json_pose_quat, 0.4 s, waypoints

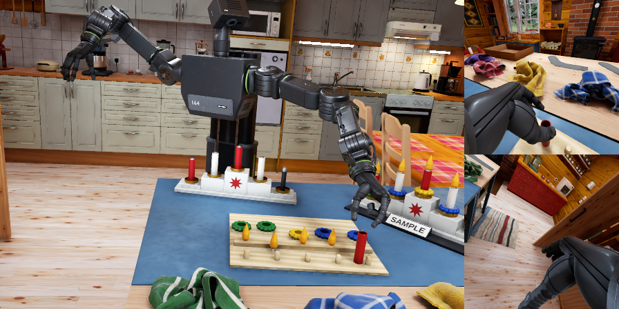R 494 -281 336, 0 0 -100, 100 0 0, 81, tips 13 -10 103, 18 89 104, 3 90 105, -11 90 102, -24 88 86. L 610 662 114, 61 -16 -78, -25 -97 1, 20, tips 13 -17 105, 13 -63 105, 5 -37 62, -9 -34 56, -18 -33 50. Base. Camera 1519 724 480, -88 -39 -26, -42 91 7
{"right": {"position": [0.494, -0.281, 0.336], "rotation": [0.000, -0.707, -0.707, 0.001], "gripper": 0.081, "thumb": [0.013, -0.010, 0.103], "index": [0.018, 0.089, 0.104], "middle": [0.003, 0.090, 0.105], "ring": [-0.011, 0.090, 0.102], "little": [-0.024, 0.088, 0.086]}, "left": {"position": [0.610, 0.662, 0.114], "rotation": [0.046, 0.936, -0.118, 0.330], "gripper": 0.020, "thumb": [0.013, -0.017, 0.105], "index": [0.013, -0.063, 0.105], "middle": [0.005, -0.037, 0.062], "ring": [-0.009, -0.034, 0.056], "little": [-0.018, -0.033, 0.050]}, "base": [0.000, 0.000, 0.000]}

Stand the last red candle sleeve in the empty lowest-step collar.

{"right": {"position": [0.494, -0.282, 0.337], "rotation": [0.000, -0.707, -0.707, 0.000]}, "left": {"position": [0.612, 0.663, 0.076], "rotation": [0.038, 0.936, -0.106, 0.332], "little": [-0.017, -0.033, 0.049]}}
